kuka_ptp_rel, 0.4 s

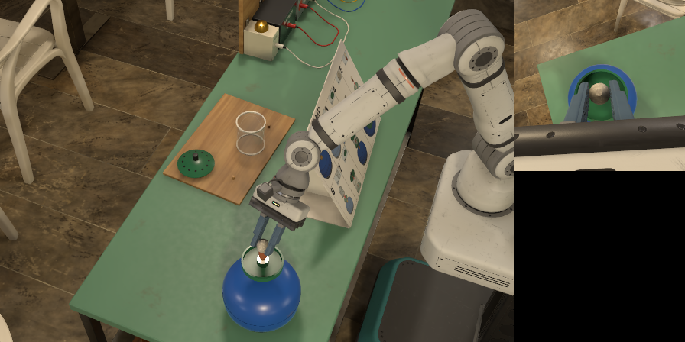R joints -40 23 104 40 29 113, 486 444 255, 15 54 -83, 97 -26 1, 25. Torso joints 493. Base. Camera 227 1174 1414, 23 -60 -76, -93 -37 1

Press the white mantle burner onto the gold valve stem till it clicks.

PTP_REL {A1 0.00, A2 0.69, A3 0.47, A4 1.38, A5 -0.88, A6 -1.58}
GRIP(0.0)
